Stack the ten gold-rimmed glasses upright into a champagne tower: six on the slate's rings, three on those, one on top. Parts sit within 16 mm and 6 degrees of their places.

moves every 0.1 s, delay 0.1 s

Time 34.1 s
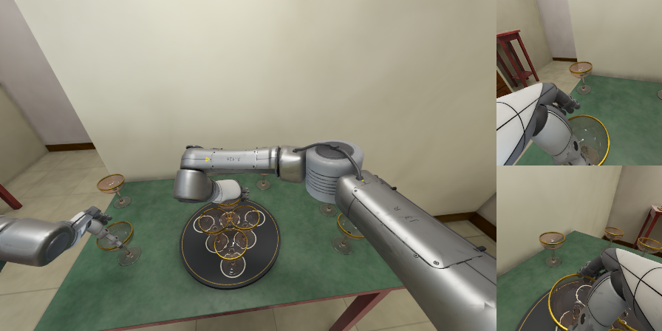C537 R481628373488588545595498530089t510498634i525605637m507601636r489602631e542560324 L396629338529590532575500434103t509510633i525389635m506387636r488387631e370622232

R502507499t497518501e496500499 L501510498
R502505499t497518501e497502499 L501506499e502504499
R501502499t496518501 L501502499
Rt496518501
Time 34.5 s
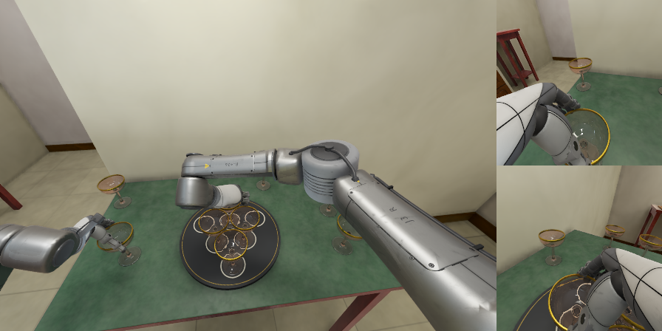C537 R482631373488588546595498530089t510498634i525605637m507601636r489602631e540559323 L396633338529590532575500434103t509510633i525389635m506387636r488387631e372623229

Rt496518501
Rt496518501
Rt496518501
R501499499t498509501i500497501m500496500 L500499500500500499500t500497501i500502500m500503499r500503500
Rt500501500i500501500m500500501 L500501500501499499500t501493501i500505500m500507499r500507500
Rt500499500m500501500r500501500 Lt501496501i500502500m500505500r500505500
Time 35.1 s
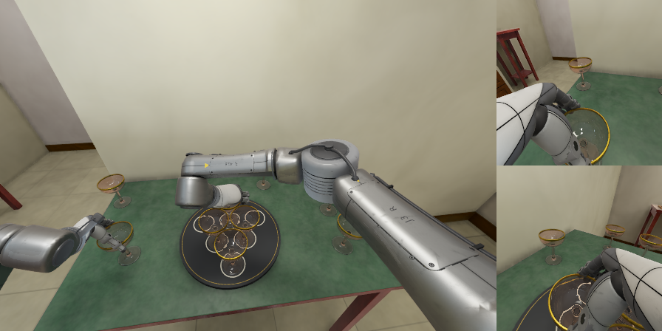C537 R481631373488588546595498530089t510498634i525605637m507601636r489602631e540559323 L396633338529590532575499434103t509510633i524391636m506388635r488388631e372624229

L501500499t500502500i500494498m500505500r500505500
Rt500499500i500499500m500501499r500502500 Lm500506500r500505500
Rm500501500r500502500 Lr500505500
Rt499495500m500505500r500506500 Lm500506501r500505500
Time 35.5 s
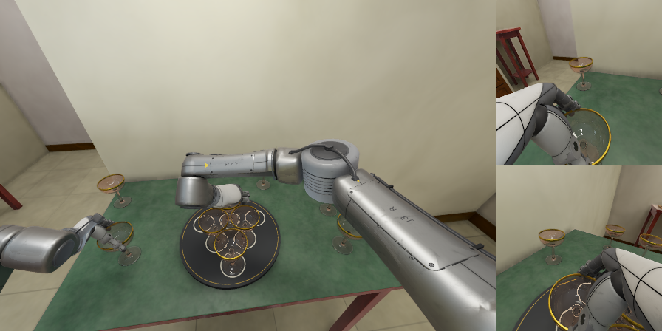C537 R481631373488588546595498530093t510496634i525606637m507603636r489603631e540559323 L396634338529590533576500435098t509509633i524393636m506396635r489396631e372624229

Rt499494499i500503499m500509500r500509500 Lm500505500r500505500
Ri500505499r500508500 Lm500505500r500505500
Rt500499500i500505499 Lt500490503i501500500m500501500r500499500
Ri500503499 Lt500481504i500504501m500502500
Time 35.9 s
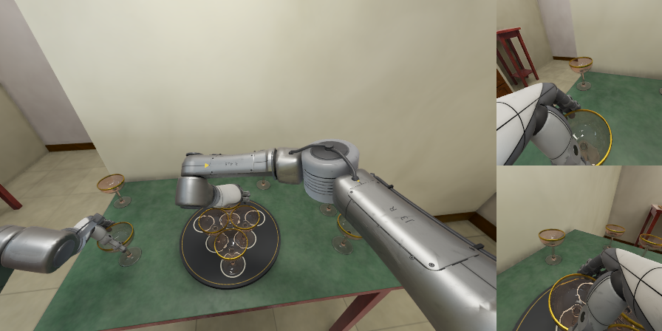C537 R481631373488588546595498530102t509491633i525607636m507610636r489611632e540559323 L396634338529590533576500435098t509511633i524392636m506401635r489401631e372624229

Lt500475504i500508502m500505500
R501496499i500502499 L501496499500501500500t500480503m500509499
R500489499 L501490500500502500500t499482502m500511499
R501482500500499500500 L507483503500504500500t499485502i499508501
